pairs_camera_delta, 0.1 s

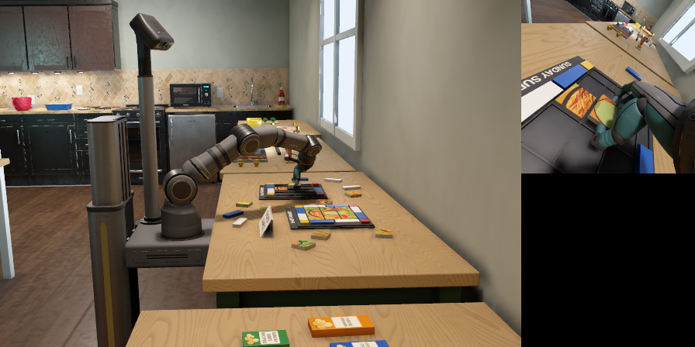R 131 53 2097, -23 95 19, 1 -19 98, 28, tips 13 12 91, 13 68 91, 5 38 53. Base. Camera 476, -1 -98 -19

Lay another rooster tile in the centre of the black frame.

position x=+0 y=+1 z=-2 grip=-15 thumb thumb_x=+0 thumb_y=+4 thumb_z=-1 index index_x=+1 index_y=-6 index_z=-1 middle middle_x=+0 middle_y=-1 middle_z=+1 | base forward=+0 left=+0 turn_left=+0.0
